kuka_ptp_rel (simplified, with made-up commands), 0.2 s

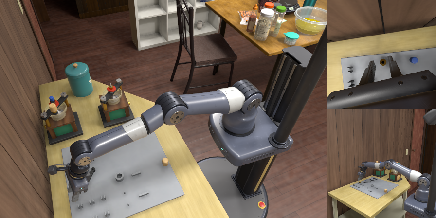R joints -7 81 14 2 63 -5, 826 106 53, 37 7 -92, 21 -98 1, 34. Torso joints 590. Base. Camera 645 656 977, -22 -67 -71, -95 33 -1

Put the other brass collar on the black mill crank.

PTP_REL {A1 0.03, A2 -0.08, A3 0.20, A4 0.01, A5 -0.11, A6 -0.03}
